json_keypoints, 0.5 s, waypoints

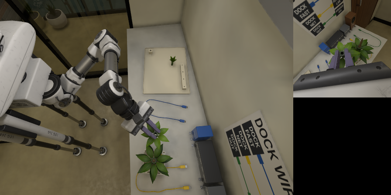R 711 -235 368, 59 -45 -67, -61 -79 0, 16. Base. Camera 704 -344 906, -3 43 -90, 100 -4 -5
{"arm": {"points": [640.3, -180.6, 448.7, 721.6, -220.5, 368.0, 699.6, -249.0, 367.9]}, "base": [0.0, 0.0, 0.000]}

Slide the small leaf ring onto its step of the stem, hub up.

{"arm": {"points": [627.2, -253.6, 477.7, 704.0, -300.6, 397.7, 691.7, -316.4, 397.7]}, "base": [-0.1, 0.0, 0.000]}
